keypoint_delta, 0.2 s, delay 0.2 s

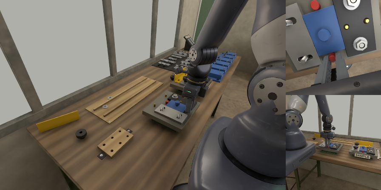R 197 365 471, 0 100 0, 59 0 81, 12. Base. Camera 438, 1 54 84, 100 -2 0

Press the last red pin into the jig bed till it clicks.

R500509500508500510493500490
